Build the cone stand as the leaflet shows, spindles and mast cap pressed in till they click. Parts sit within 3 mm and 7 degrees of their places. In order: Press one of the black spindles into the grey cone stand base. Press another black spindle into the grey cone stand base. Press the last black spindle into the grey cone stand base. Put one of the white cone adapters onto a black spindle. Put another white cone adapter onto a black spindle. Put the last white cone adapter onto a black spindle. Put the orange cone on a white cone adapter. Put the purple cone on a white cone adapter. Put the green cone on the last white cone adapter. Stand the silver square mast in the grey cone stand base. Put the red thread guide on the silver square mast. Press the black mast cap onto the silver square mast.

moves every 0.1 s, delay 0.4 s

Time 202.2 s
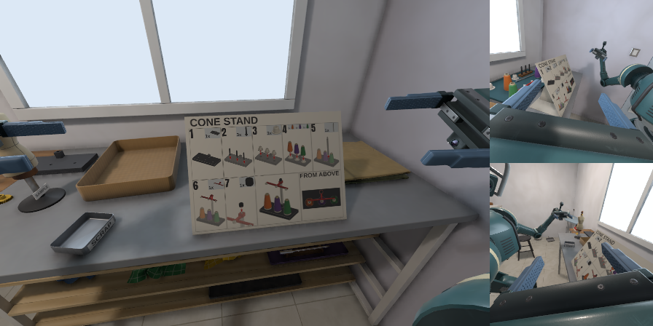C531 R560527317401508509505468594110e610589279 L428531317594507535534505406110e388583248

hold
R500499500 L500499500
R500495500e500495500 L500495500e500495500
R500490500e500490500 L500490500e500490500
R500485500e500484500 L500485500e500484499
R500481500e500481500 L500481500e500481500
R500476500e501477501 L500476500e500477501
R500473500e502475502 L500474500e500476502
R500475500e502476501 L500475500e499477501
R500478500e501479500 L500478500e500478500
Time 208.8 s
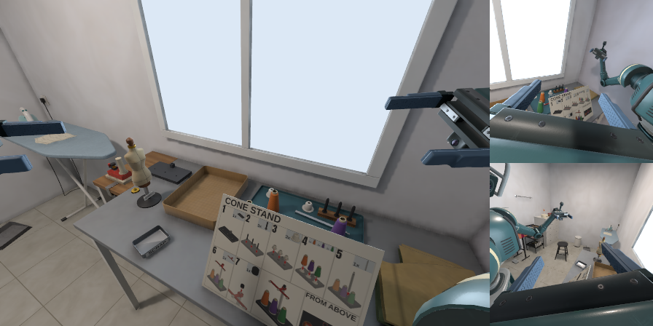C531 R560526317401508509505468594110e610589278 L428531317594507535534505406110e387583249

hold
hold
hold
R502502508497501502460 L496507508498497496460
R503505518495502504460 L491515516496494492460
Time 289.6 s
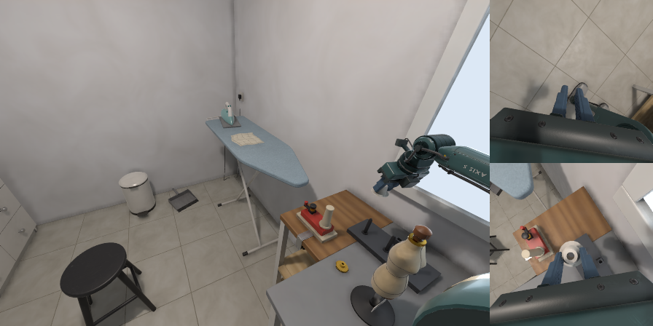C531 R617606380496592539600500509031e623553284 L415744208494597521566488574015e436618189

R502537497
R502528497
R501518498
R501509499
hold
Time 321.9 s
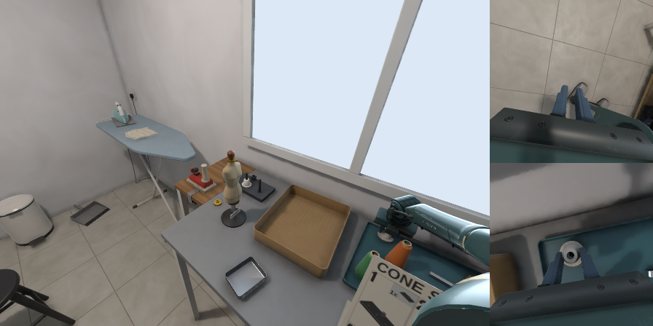C531 R636654375526592530576500435031e613574290 L415744208494597521566488574015e436618189

R469482512500482500500
R467486512500482500500
R467489511500483500500
R466490512500483500500
R466490512500482500500
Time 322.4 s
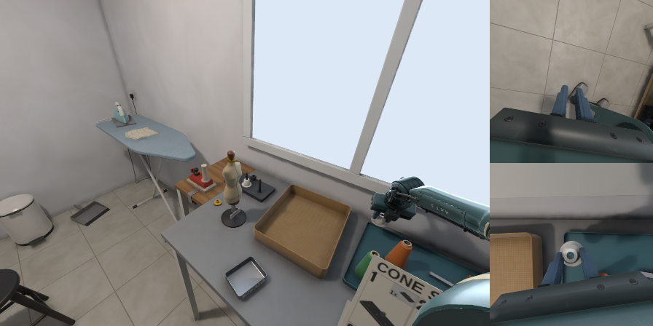C531 R625638379517592535590500457031e618565288 L415744208494597521566488574015e437618189

R466489512500482500500
R465489511500483500500
R466489511500485500500
R470491510500487501500
R477493508500491501500
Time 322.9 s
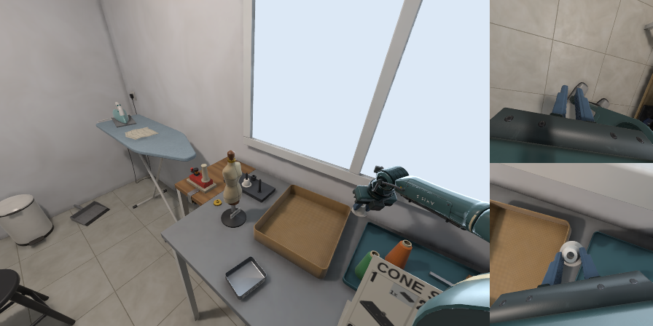C531 R608632385505592539599500489031e617566290 L415744208494597521566488574015e436618189

R484495505500495500500
R491497503500497500500
hold
hold
hold
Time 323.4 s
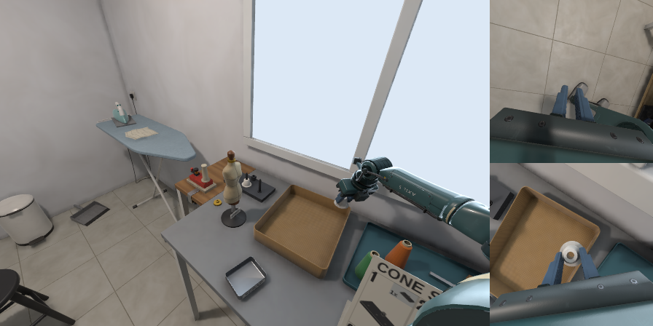C531 R592627390495592539599501512031e612569295 L415744208494597521566488574015e436618189

B504501502
B513505508
B526510516
B539515524
B549518530
B555521535
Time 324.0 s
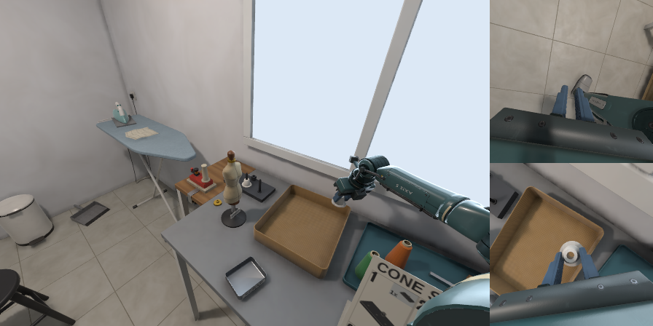C531 R591626391494592539599501514031e611569297 L415744208494597522566488574015e436618189

B558522536
B557522536
B552520532
B544517528
B532512520
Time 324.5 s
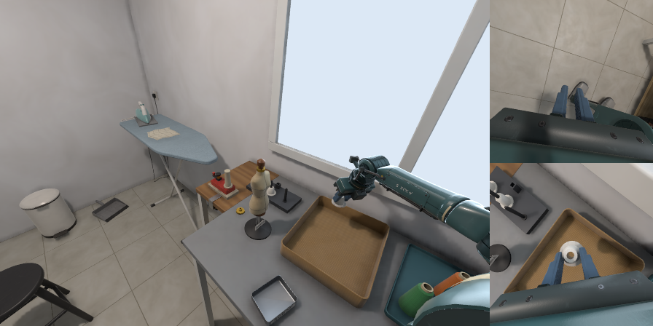C531 R591626391494592539599501514031e611569296 L415744208494597522566488574015e436618189

B519507512
hold
hold
hold
hold
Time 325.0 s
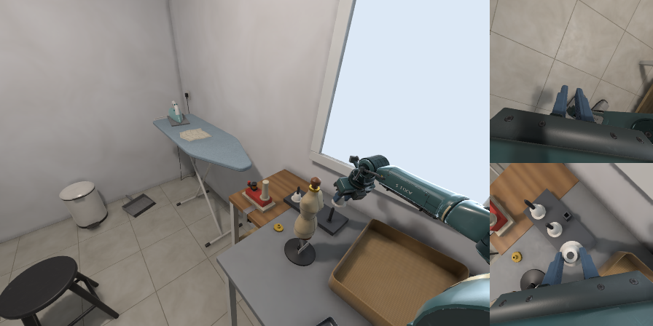C531 R591626391494592539599500513031e612569296 L415744207494598521566488574015e437618188

hold
hold
hold
R502507498
R504515497
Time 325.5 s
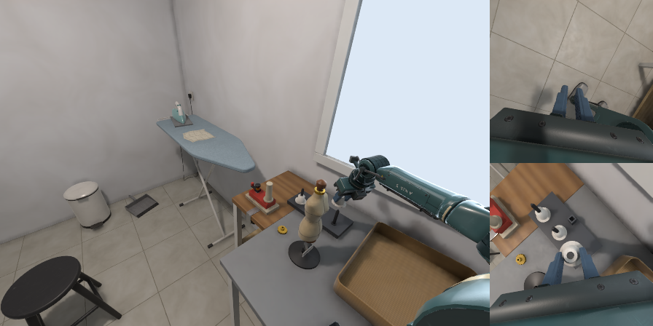C531 R591626391494592539599501513031e611569296 L415744208494597521566488574015e436618189

R504519497501500500500
R502517498
R501514499
R500511500
R500511500
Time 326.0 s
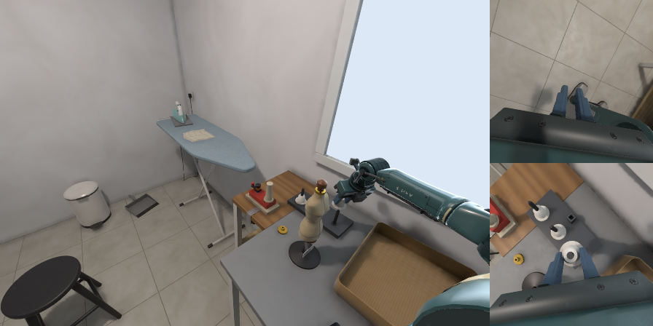C531 R592629390494592539599501513031e611570296 L415744208494597521566488574015e437618189

R500512500
R500515500
R500518500
R500520500
R500519500
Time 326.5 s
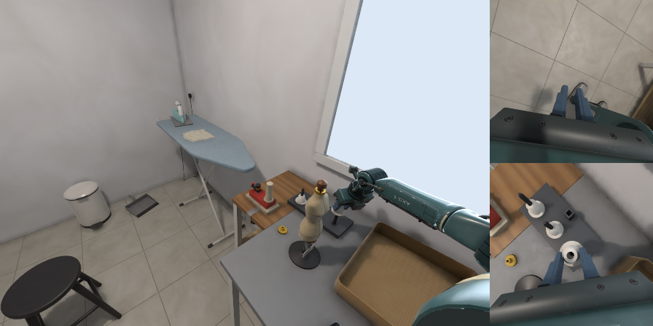C531 R592637390494592540599501513031e611572295 L415744208494597521566488574015e436618189

R500518500
R500517500
R501514500
R500510500
R500507499
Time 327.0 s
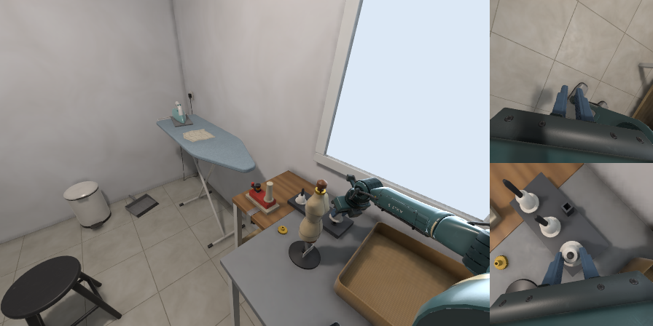C531 R592646390494592540599501513031e608576296 L415744208494597521566488574015e436618189

R500505500
hold
R500501500
hold
hold
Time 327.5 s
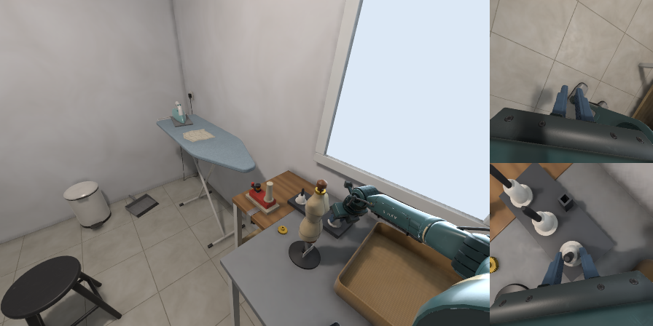C531 R592653390494592540599501513031e605579297 L415744208494597521566488574015e436618189

R500501500500500500519
hold
hold
hold
hold
hold
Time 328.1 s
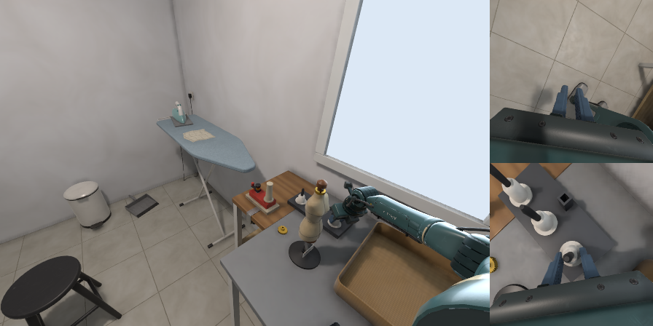C531 R592653390494592540599501513036e605579297 L415744208494597521566488574015e437618189

R500496500
R500490500
R501481500499501500500
R502471501499503500500
R505464502499506500500
R509459502498511499500
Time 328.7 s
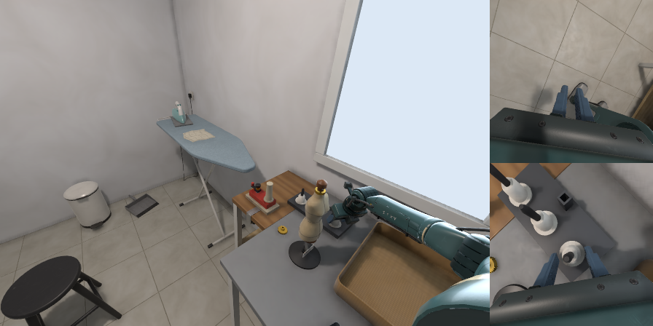C531 R592653390494592540599501513050e605579297 L415744208494597521566488574015e436618189

R510460502498513499514
R508465502498512500500
R507474501498509500500
R505481501499506500500
R502488500499503500500
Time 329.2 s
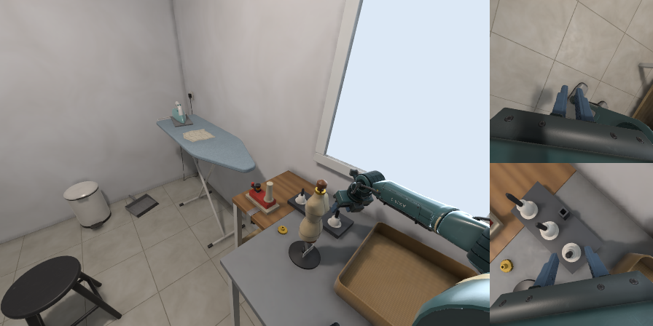C531 R595637390498592538600500504050e610573296 L415744208494597521566488574015e436618189

R501495500
hold
hold
hold
hold
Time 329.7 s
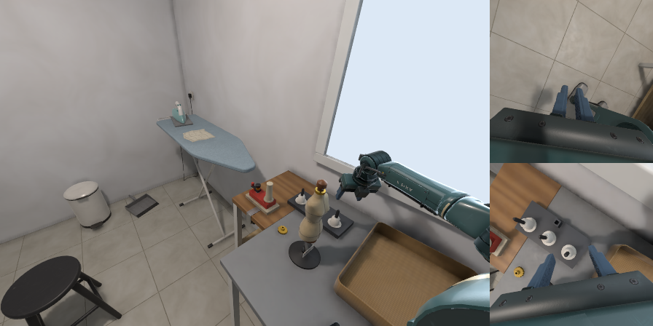C531 R598624391504593536599500490064e611568297 L415744208494597521566488574015e436618189

hold
R500500499
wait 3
B497500497
B491500486
B483500472
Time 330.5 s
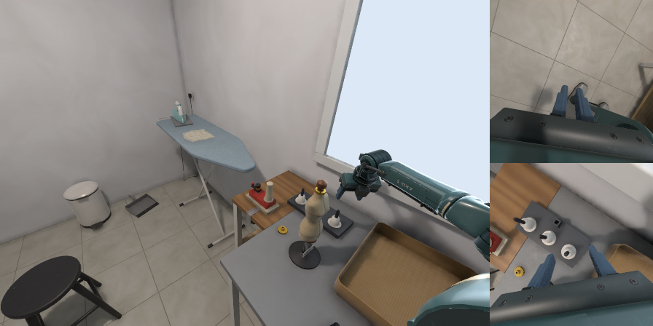C531 R598624391504593535599500490064e611568297 L415744208494597521566488574015e436618189

B474500457
B466500445
B459500435
B456501429
B454502425
B454502425
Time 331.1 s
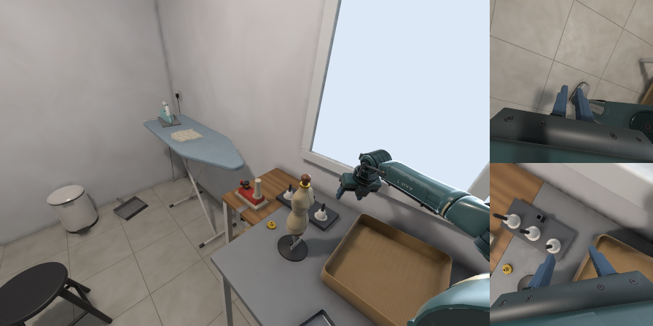C531 R598624390504593535599499489064e611568297 L415744207494598521566488574015e437618188

B456501429
B460501435
B466501443
B473500456
B482500470
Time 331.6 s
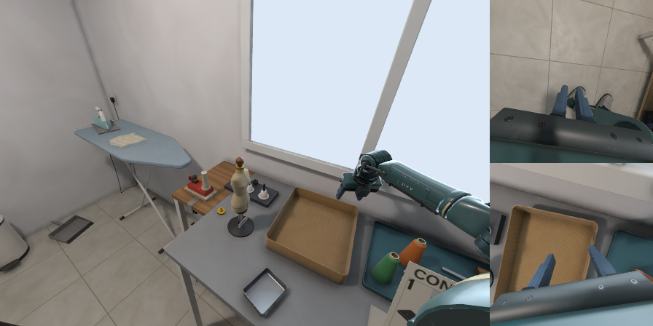C531 R598624391504593536599500490064e611568297 L415744208494597521566488574015e436618189

B491500486
hold
hold
hold
hold
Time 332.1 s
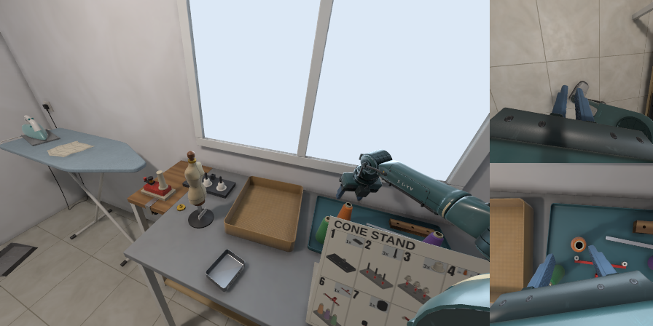C531 R598624391504593536599500490064e611568298 L415744208494597522566488574015e436618189

hold
hold
R501507502500501500500
R503516505500503500500
R504527507499506500500
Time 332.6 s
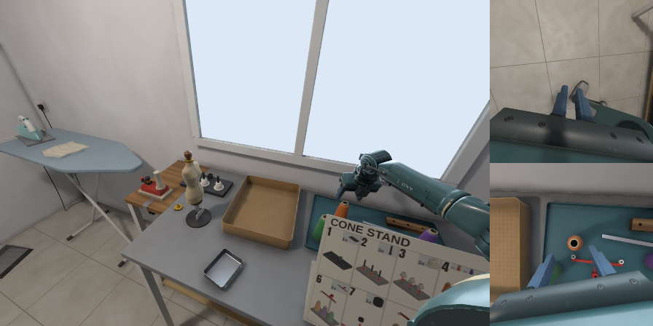C531 R598624391504593535599500490064e611568297 L415744208494597521566488574015e436618189

R505534508499508501500
R504534507499507501500
R502528505500505500500
R501520504
R501515502
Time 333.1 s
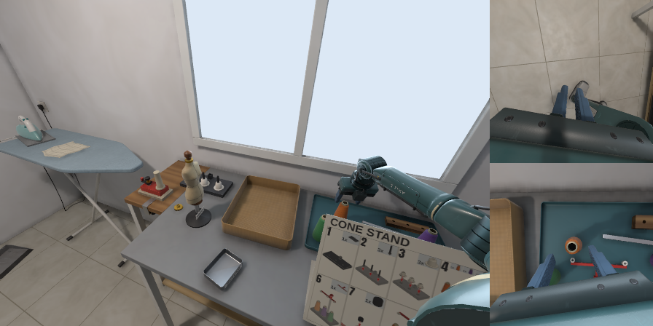C531 R599632393506594534599500483064e608571299 L415744208494597521566488574015e436618189

R501507501
hold
R500500500
R500500500500500500495
hold
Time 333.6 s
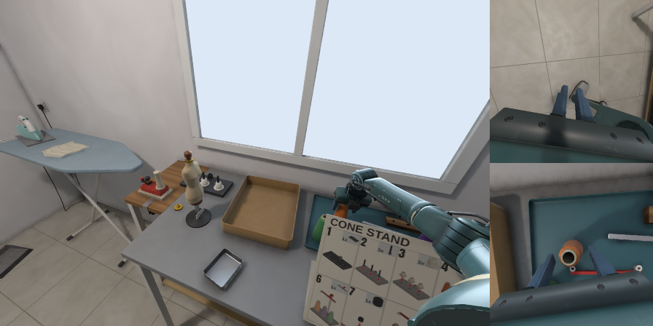C531 R600644395507594533597500477064e601576303 L415744208494597521566488574015e436618189

R500500500500500500495
R500500500500500500495
R500500500500500500495
R500500500500500500495
R500500500500500500495
R500500500500500500495
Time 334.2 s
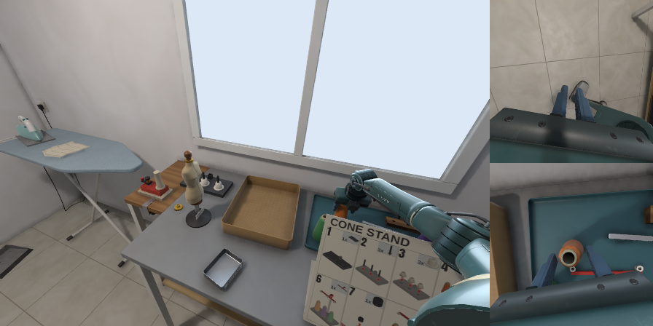C531 R600644395507594534597500478056e601577303 L415744208494597521566488574015e436618189

R500500500500500500495
R500500500500500500495
R500500500500500500495
hold
R500500500500500500495
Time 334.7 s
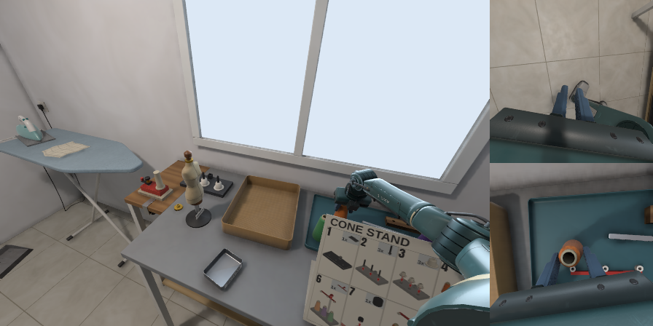C531 R600644395507594534597500478044e601577303 L415744208494597521566488574015e436618189

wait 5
R500500501
R500500502
hold
hold
hold
R500492500
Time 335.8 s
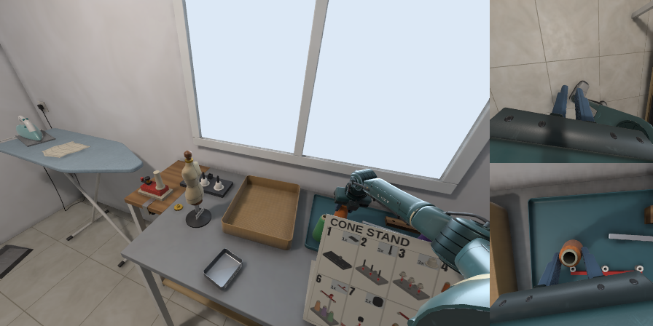C531 R600644395507594533597500477039e601577303 L415744208494597521566488574015e436618189

R499483500500499500500
R500470499500496500500
R500461497500492500500
R501455496500487500500
R500455495500484500500
R500456495500482500500
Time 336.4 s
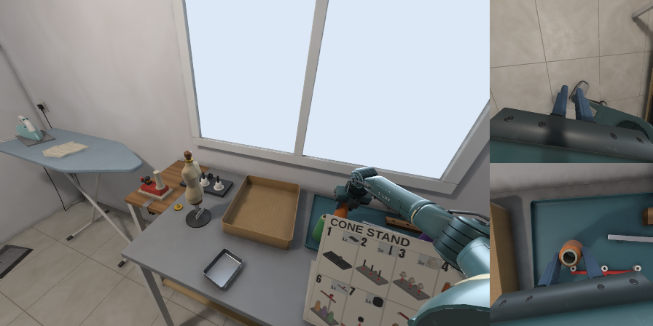C531 R600641395508594533598500478039e602575303 L415744208494597521566488574015e436618189

R500458495500482500500
R500459495499482500500
R500458495499482500500
R501461495500484500500
R501465496500487500500
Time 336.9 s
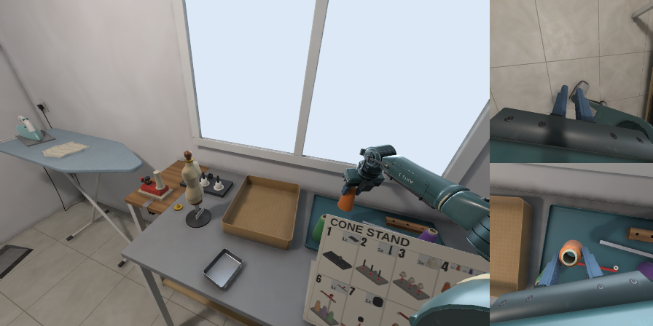C531 R600619393500594535600500502039e610566299 L415744208494597521566488574015e436618189

R501473496500491500500
R500482498500494500500
R500491499
R500497500
hold
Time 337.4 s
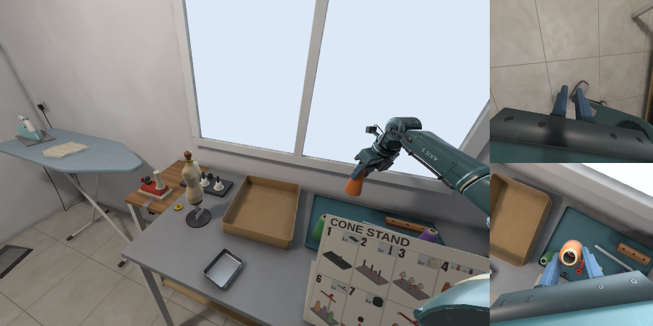C531 R600598391489594533595500532039e612559299 L415744208494597521566488574015e436618189

hold
B504501505
B514505517
B528510535
B540516551
B549520562
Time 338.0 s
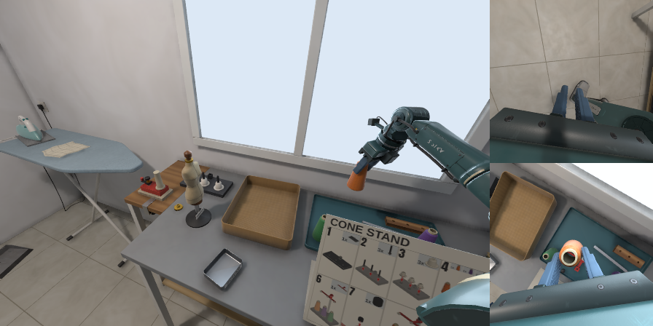C531 R600593390487594532593500537039e613558299 L415744208494597521566488574015e436618189

B552521566
B550520563
B542517555
B532513541
B517507522
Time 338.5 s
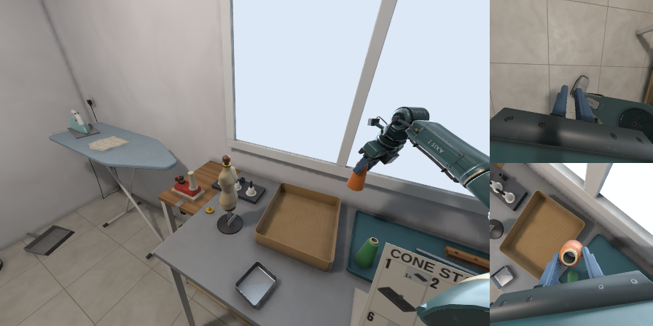C531 R600593390487594532593500537039e616558294 L415744208494597521566488574015e437618188

B508502511
B513500517
B527501533
B542502550
B553504562
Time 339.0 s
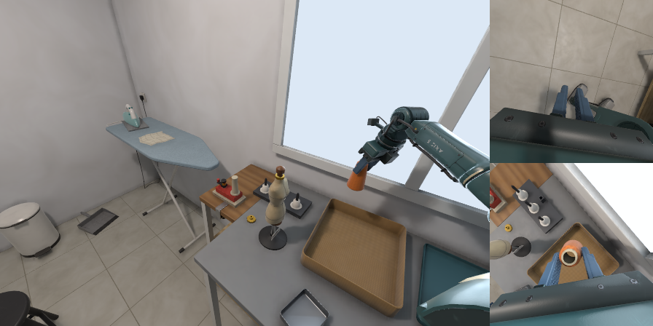C531 R601593390488594532593499537039e613558298 L415744207494598521566488574015e437618188

B557504567
B554504564
B547503556
B535503542
B519502524
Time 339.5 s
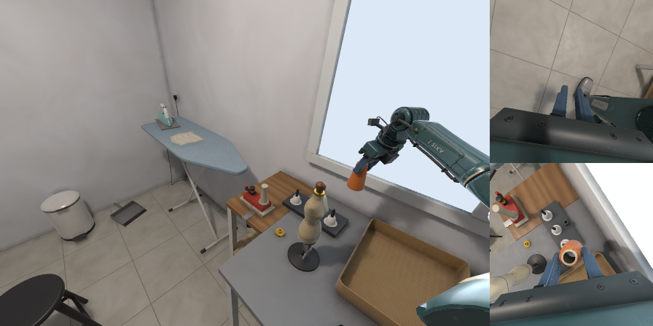C531 R600593390487594532593500537039e615558293 L415744207494597521566488574015e437618187

hold
hold
hold
hold
hold
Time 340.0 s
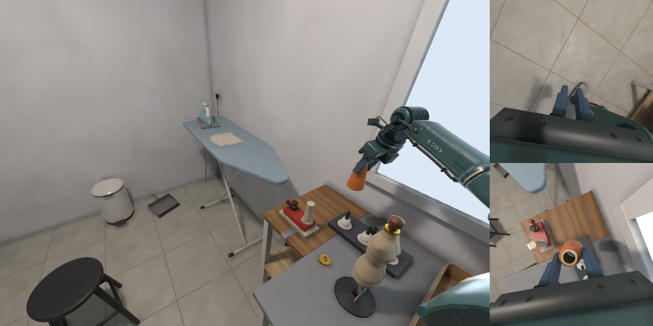C531 R600593390488594532593500537039e613558298 L415744207494598521566488574015e437618188

hold
hold
R500507499
R500516498
R501528497
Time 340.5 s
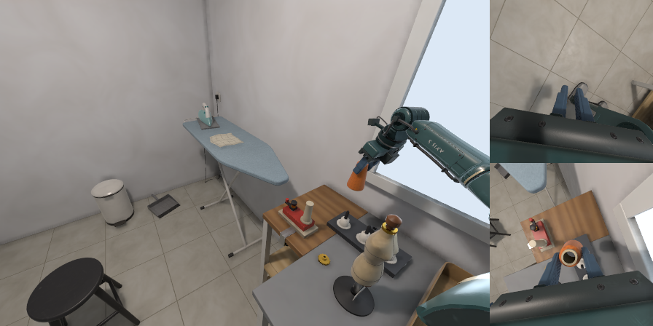C531 R600593390488594532593500537039e613558299 L415744208494597521566488574015e437618189

R502537497501500500500
R502544496
R502546495501500500500
R502542496
R501535497501500500500
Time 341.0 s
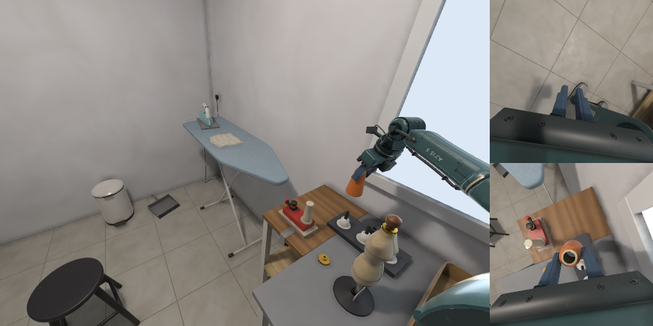C531 R601601389488594532593500537039e614559297 L415744208494597521566488574015e436618189

R500527499
R500521499
R500519500
R500519500
R500518500
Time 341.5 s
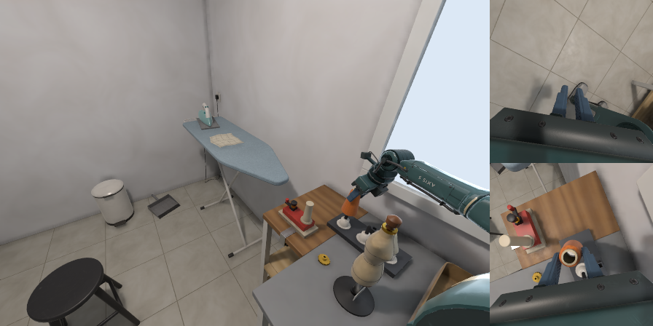C531 R601623387487593534593499537039e615564294 L415744208494597521566488574015e436618189

R500516500
R501512500
R500510500
R500507500
R500505500
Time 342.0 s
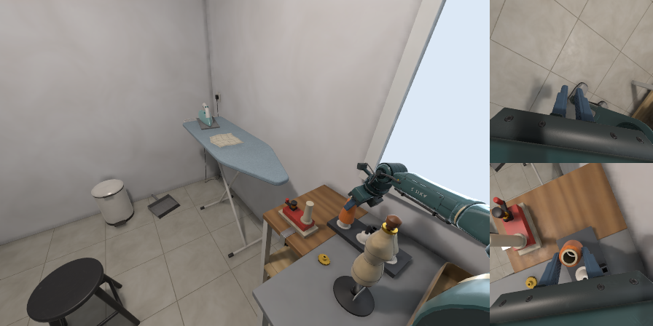C531 R601633387487593534593499537039e613569294 L415744208494597521566488574015e436618189

hold
R500501499
hold
hold
hold
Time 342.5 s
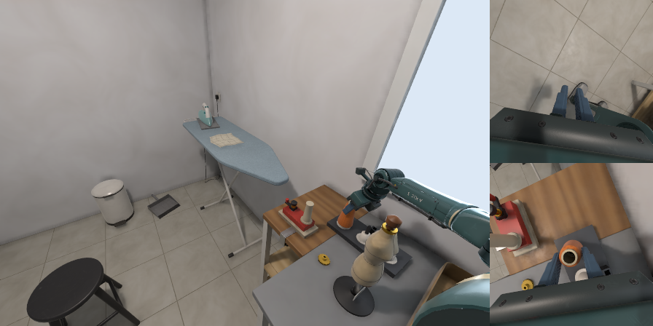C531 R601637388487593534593499536039e612571295 L415744208494597521566488574015e436618189

hold
hold
R501499499
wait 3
R501500500500500500519
hold
hold
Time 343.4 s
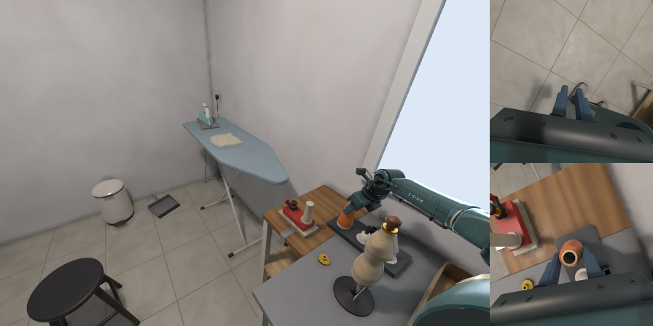C531 R602637387487593534593499536039e612571295 L415744208494597521566488574015e436618189

hold
hold
hold
R499496500
R499490500
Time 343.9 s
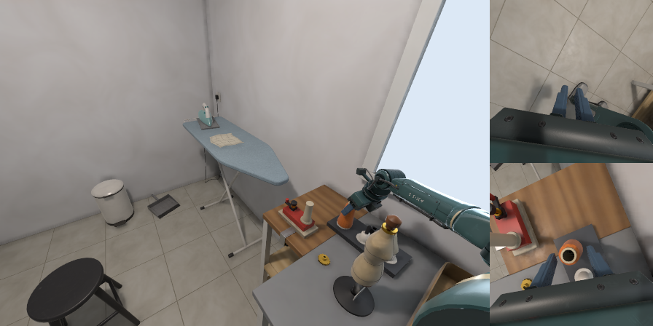C531 R602637387487593534593499536058e612571295 L415744208494597521566488574015e436618189

R498479499
R495469499
R490461499
R485457498499499500500
R483458498499499500506
R485463498
